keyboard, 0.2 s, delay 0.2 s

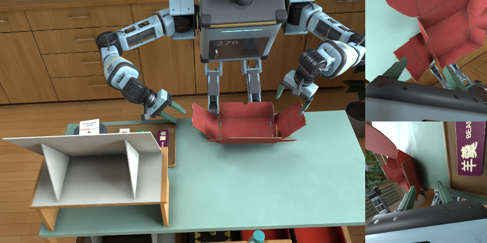R -85 1098 1098, 75 66 -4, -66 75 2, 52. L 336 1033 1072, -21 97 9, -72 -22 66, 94. Base. Camera 1184, -4 72 70, 100 6 0

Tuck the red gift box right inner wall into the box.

R> f3 L> a13 f18 s1 k4 e17 l3 z13
